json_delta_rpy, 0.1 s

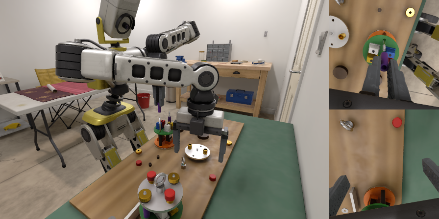R 559 -205 144, 0 0 -100, 98 20 0, 110. L 346 -85 216, 0 0 -100, -100 -4 0, 12. Base. Camera 704 -578 424, -52 77 -36, 83 55 -2

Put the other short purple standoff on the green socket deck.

{"left": {"position": {"x": -0.1, "y": -0.2, "z": -3.5}, "grip": 0.00}}
